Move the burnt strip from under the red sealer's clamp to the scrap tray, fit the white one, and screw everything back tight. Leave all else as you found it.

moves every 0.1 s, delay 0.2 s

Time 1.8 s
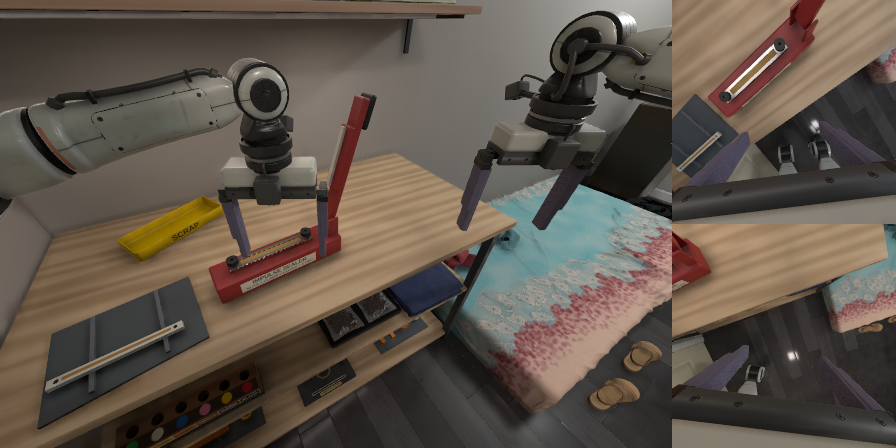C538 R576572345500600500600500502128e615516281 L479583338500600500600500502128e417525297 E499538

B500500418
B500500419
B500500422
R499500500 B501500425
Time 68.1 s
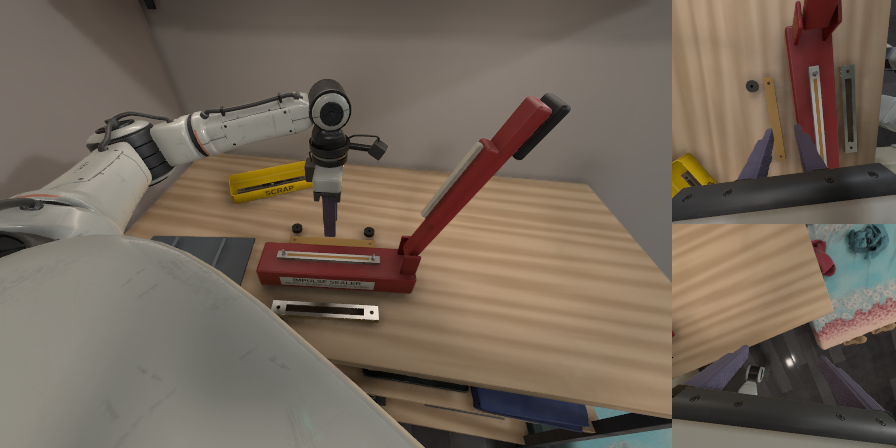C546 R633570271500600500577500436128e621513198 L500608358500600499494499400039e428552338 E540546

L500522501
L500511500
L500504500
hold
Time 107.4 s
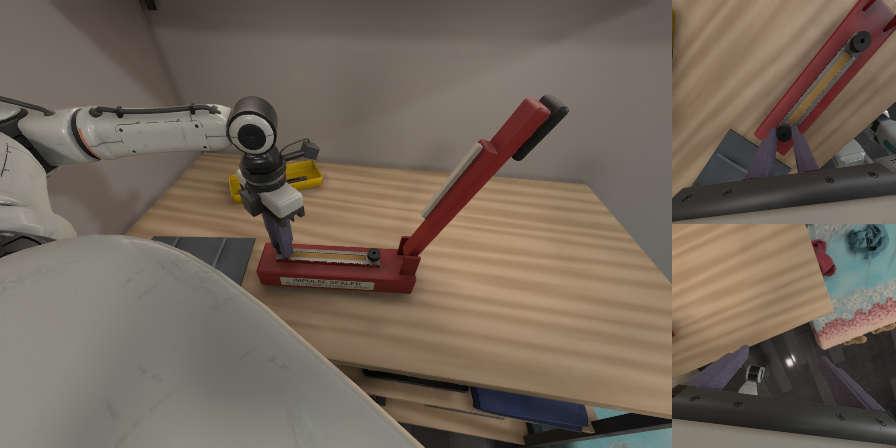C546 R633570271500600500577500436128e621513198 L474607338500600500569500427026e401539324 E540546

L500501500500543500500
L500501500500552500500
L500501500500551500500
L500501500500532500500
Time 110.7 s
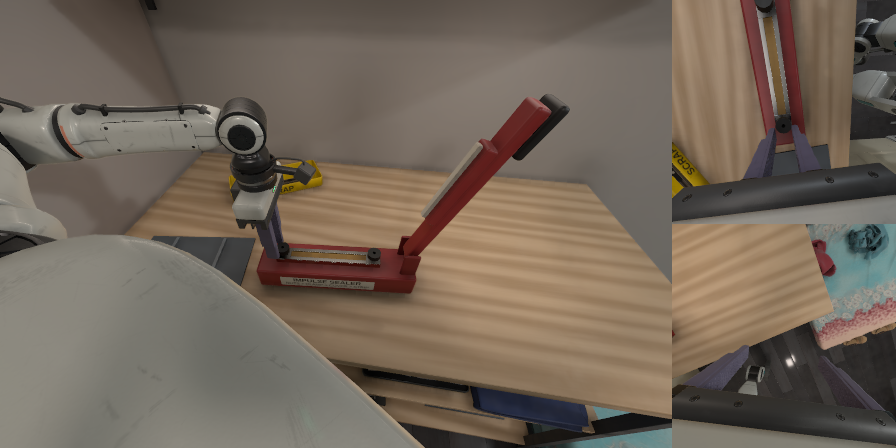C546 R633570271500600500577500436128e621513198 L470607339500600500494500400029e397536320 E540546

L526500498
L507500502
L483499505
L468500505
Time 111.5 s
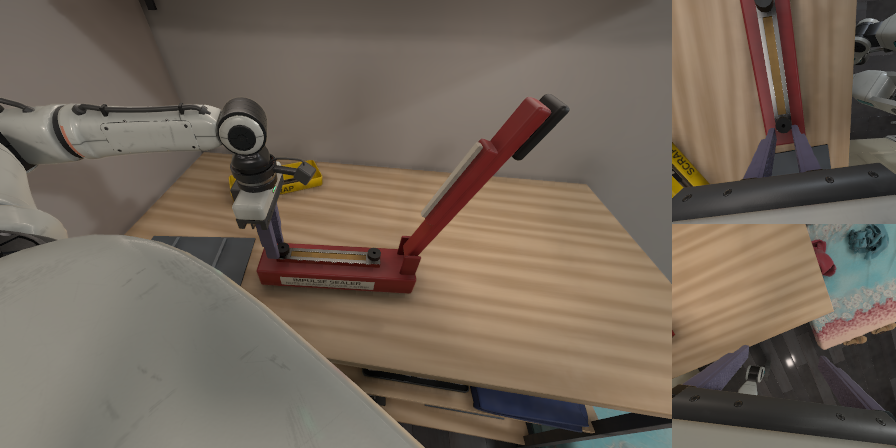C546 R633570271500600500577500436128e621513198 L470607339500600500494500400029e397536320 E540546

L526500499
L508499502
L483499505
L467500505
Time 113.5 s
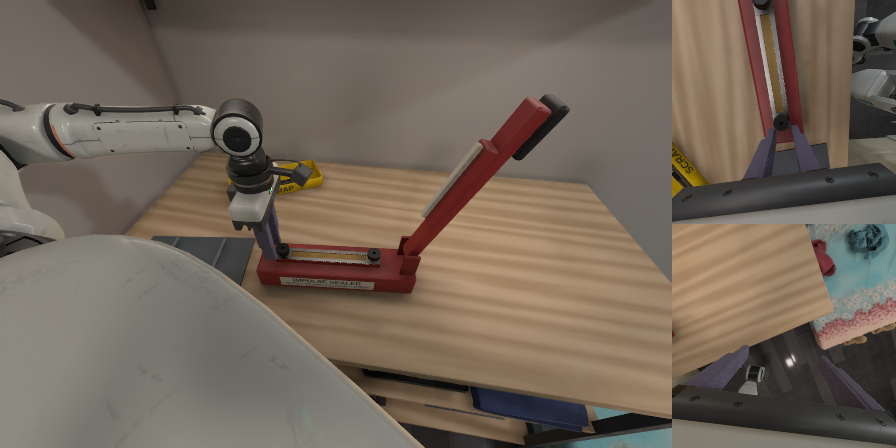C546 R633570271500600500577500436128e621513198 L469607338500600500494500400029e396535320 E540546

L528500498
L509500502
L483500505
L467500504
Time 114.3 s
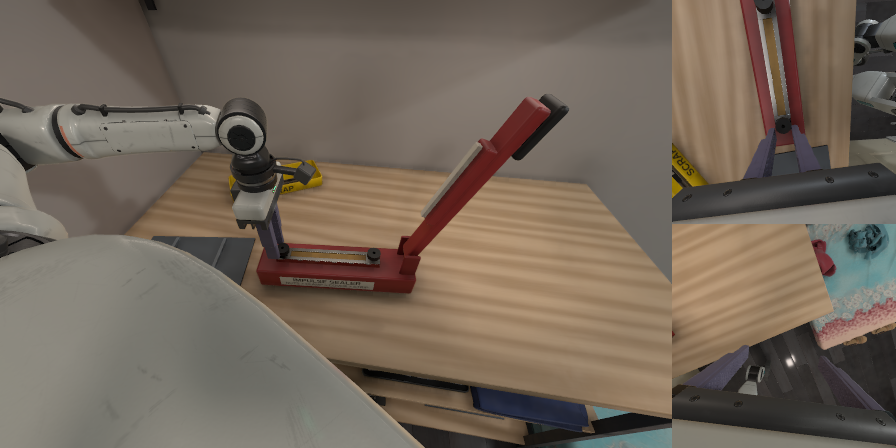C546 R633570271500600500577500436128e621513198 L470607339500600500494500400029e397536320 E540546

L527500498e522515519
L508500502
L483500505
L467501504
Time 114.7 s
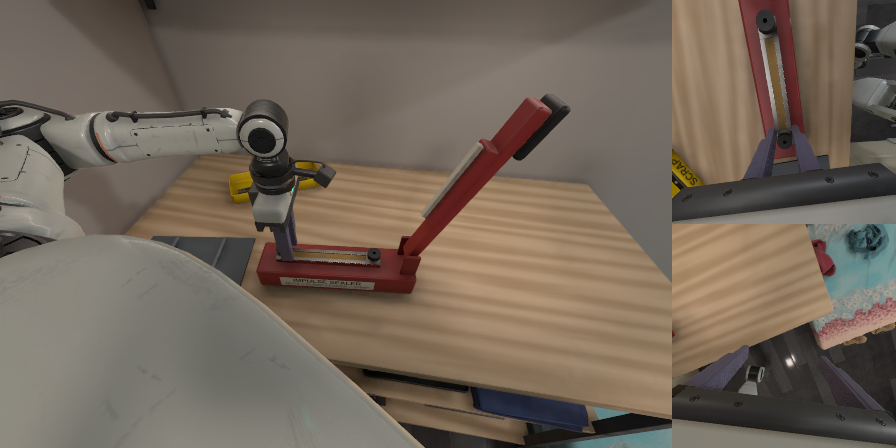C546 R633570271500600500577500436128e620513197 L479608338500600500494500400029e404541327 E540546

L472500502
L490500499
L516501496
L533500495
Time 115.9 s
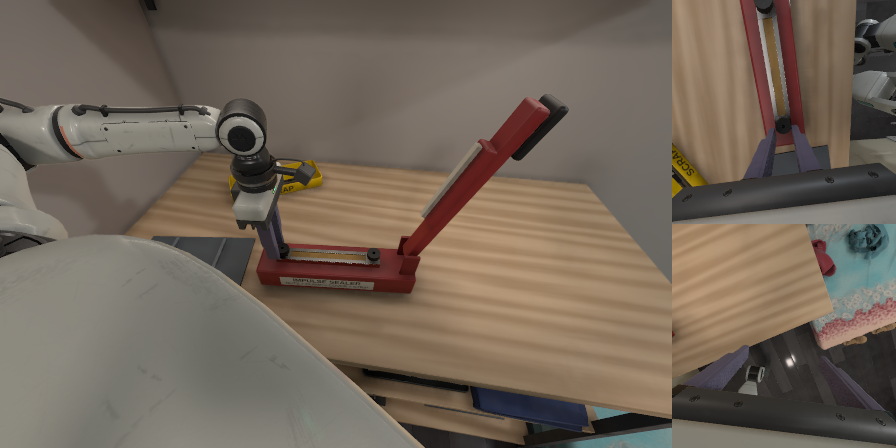C546 R633570271500600500577500436128e621513198 L470608339500600500494500400029e397536320 E540546

L526500498
L508500502
L483500505
L468500504
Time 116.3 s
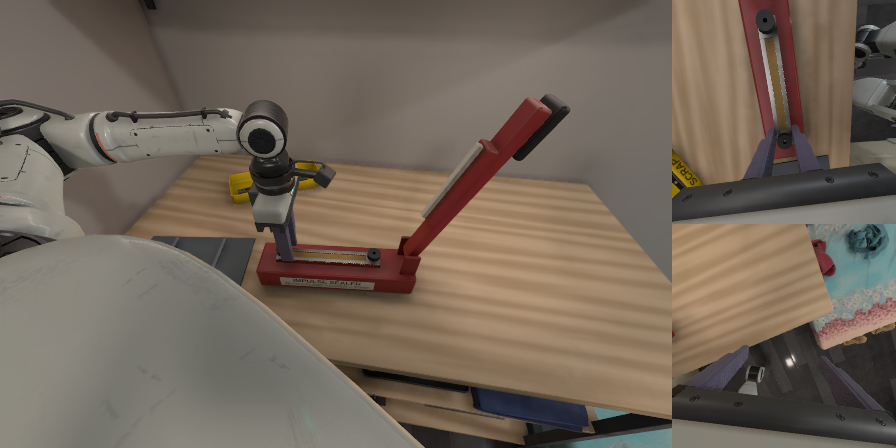C546 R633570271500600500577500436128e620513197 L479608338500600500494500400029e404542327 E540546

L474500502
L493500498
L514500496
L526500496
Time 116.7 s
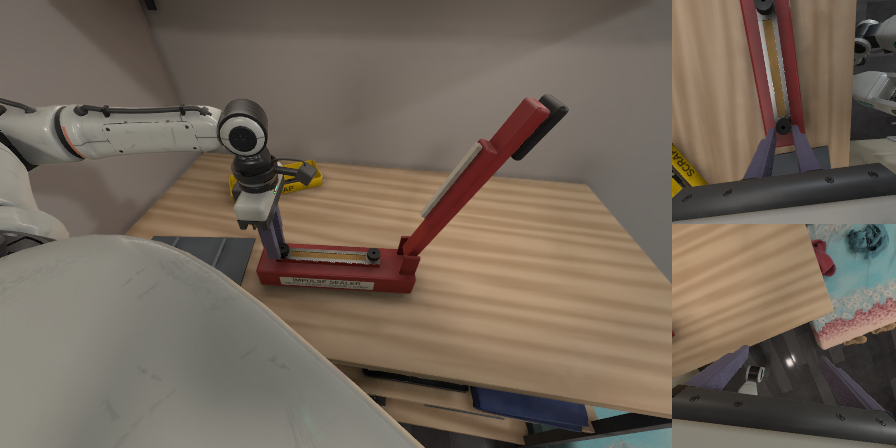C546 R633570271500600500577500436128e621513198 L470608339501600500494500400029e398536321 E540546

L522500499
L509500502
L495500504
L487500503
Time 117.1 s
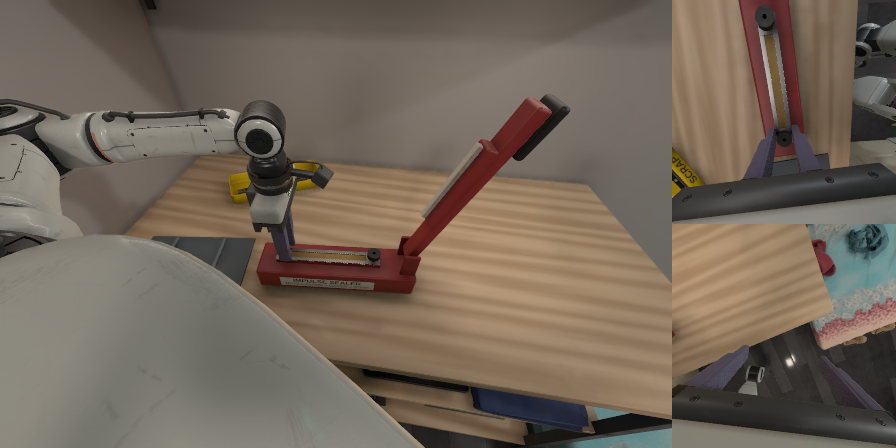C546 R633570271500600500577500436128e620513197 L478608338500600500494500400029e404542326 E540546

L487500502
L493500500500500500488
hold
hold
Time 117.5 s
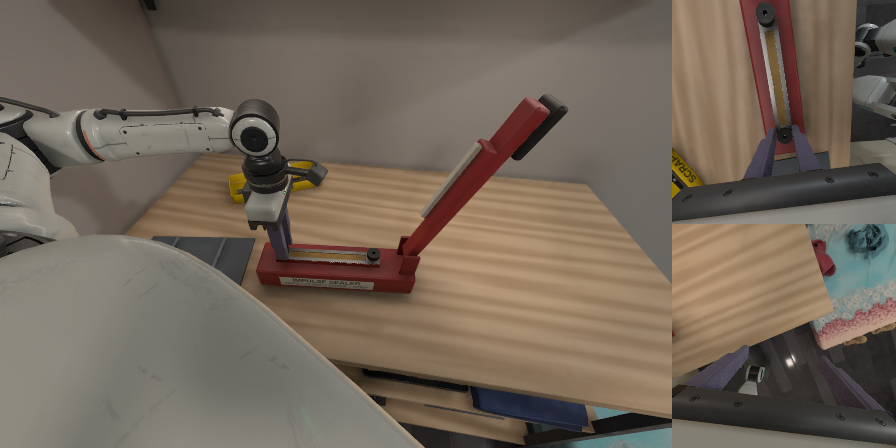C546 R633570271500600500577500436128e621513198 L475608339501600500494500400029e400539324 E540546

hold
hold
hold
L500500500501503500500
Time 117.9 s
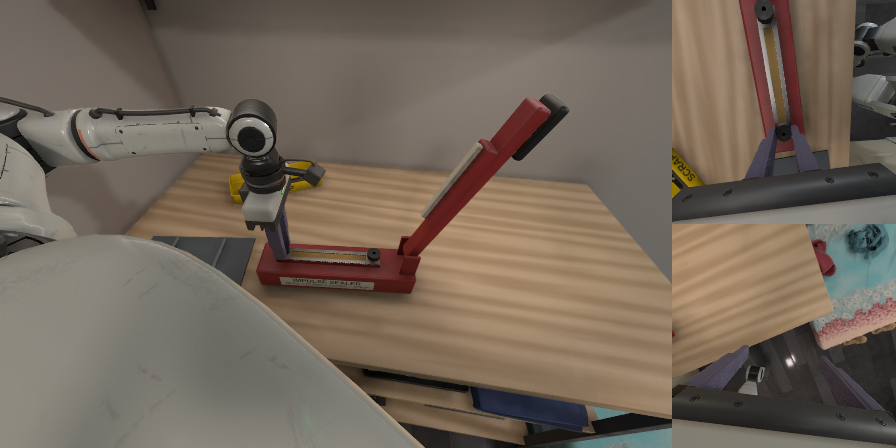C546 R633570271500600500577500436128e621513198 L474608338500600500494500400026e400539324 E540546

L500500500501520500500
L500500500500539500500
L500500500500548500500
L500500500500547500500
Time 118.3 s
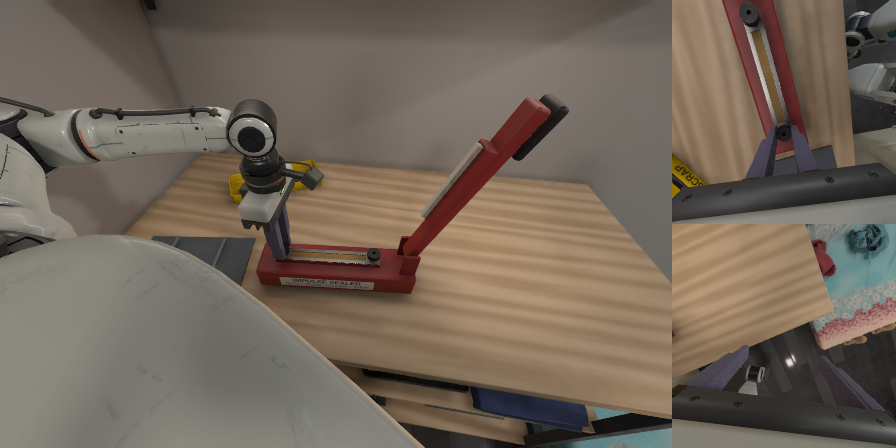C546 R633570271500600500577500436128e621513198 L474608338500600500466500406026e400539324 E540546

L500500500500531500500
hold
hold
hold
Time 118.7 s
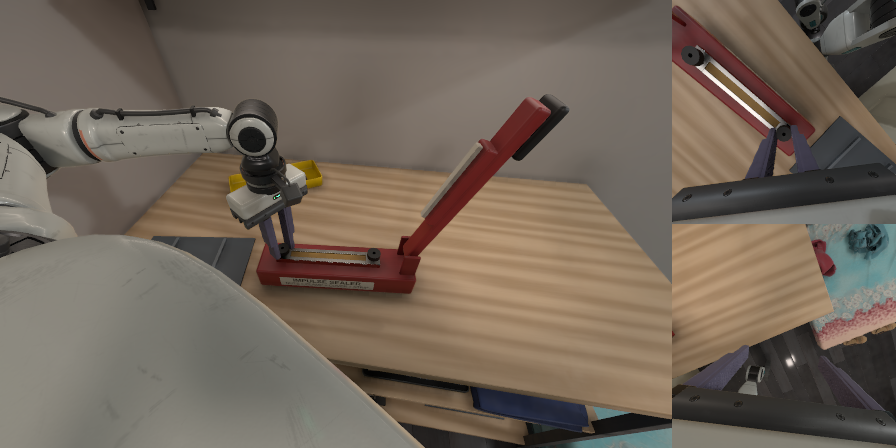C546 R633570271500600500577500436128e621513198 L474608338500600500431500428026e400539324 E540546

L500500500500503500512
hold
hold
hold
hold
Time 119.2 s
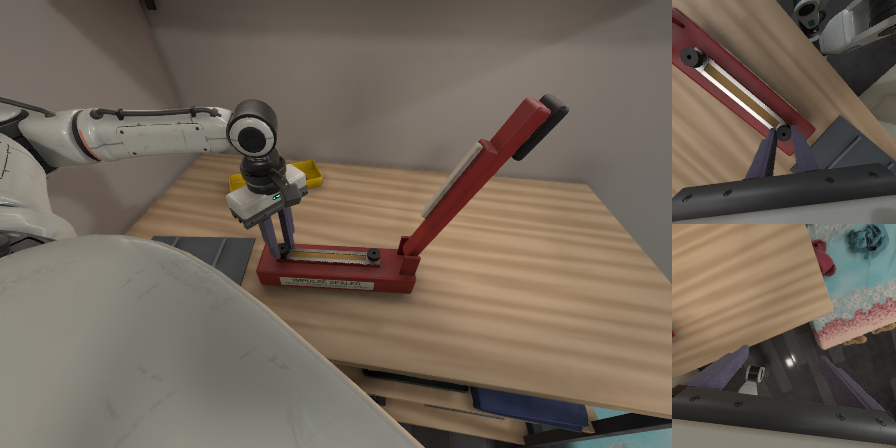C546 R633570271500600500577500436128e621513198 L474608338500600500430500429037e400539324 E540546

hold
hold
hold
L500485499
L500469497
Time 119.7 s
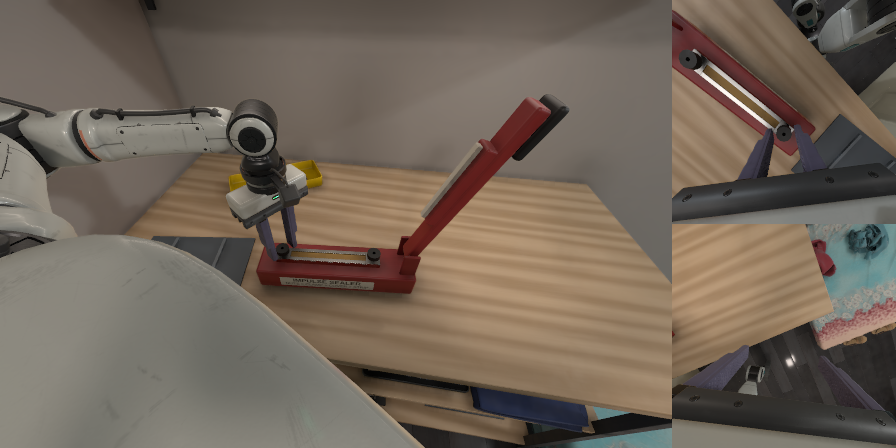C546 R633570271500600500577500436128e621513198 L474608338500600500429500430038e400539324 E540546

L499459491
L499458484500500500522
L499466483
L499477487
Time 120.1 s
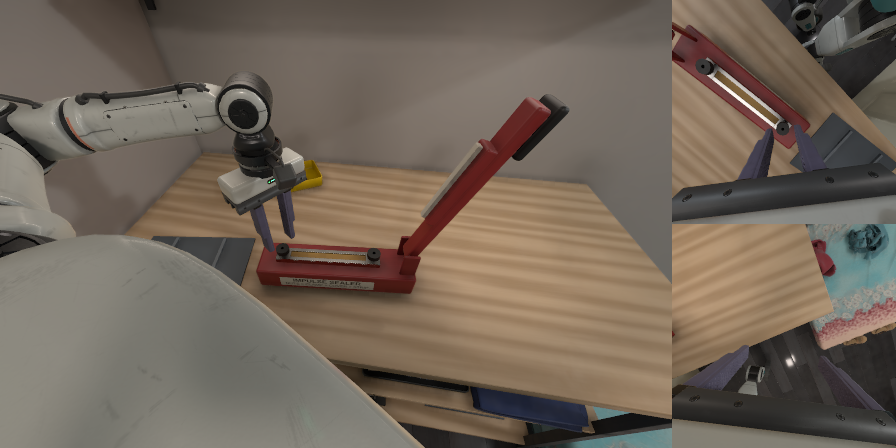C546 R633570271500600500577500436128e621513198 L474594336500600500429500430038e400537324 E540546

L499489493
L500497497
hold
hold
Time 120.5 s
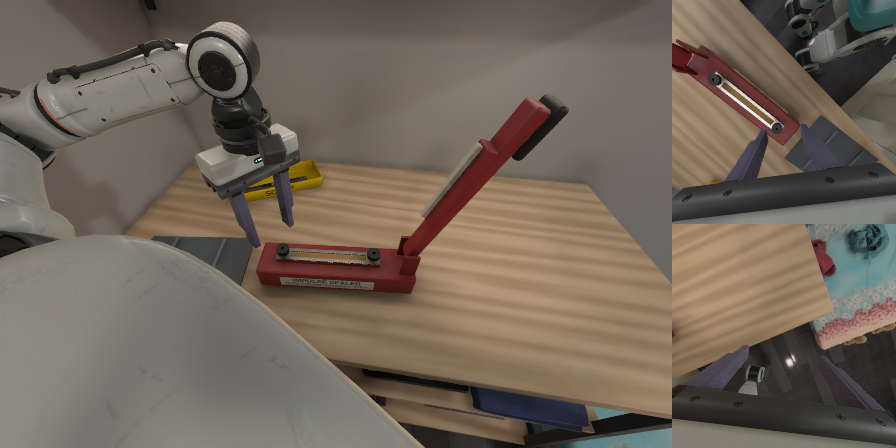C546 R633570271500600500577500436128e621513198 L474586331500600500429500430060e401537324 E540546

hold
hold
hold
hold
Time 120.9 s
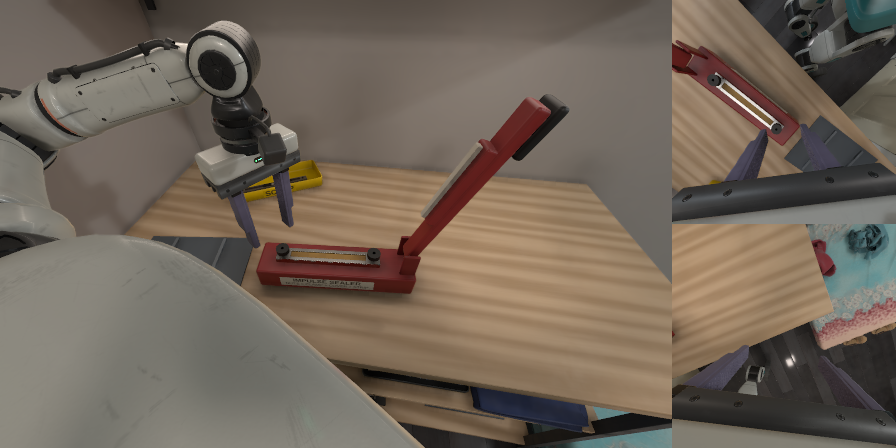C546 R633570271500600500577500436128e621513198 L474586331500600500429500430060e401537324 E540546

hold
hold
hold
hold
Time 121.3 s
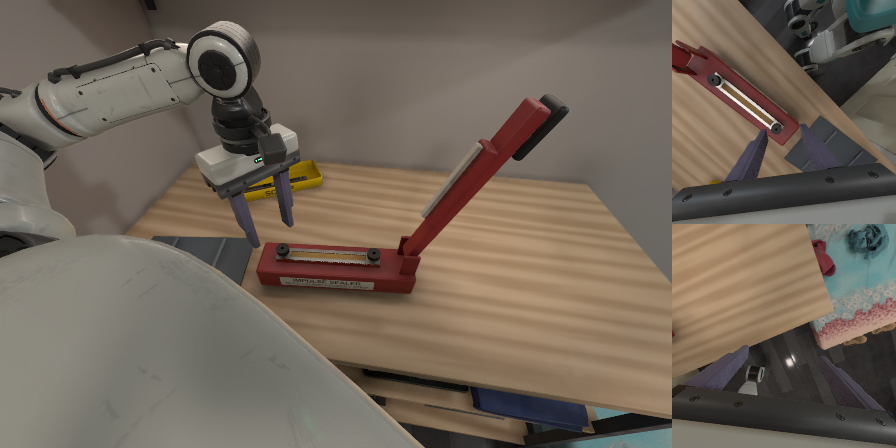C546 R633570271500600500577500436128e621513198 L474586331500600500429500430060e401537324 E540546

done
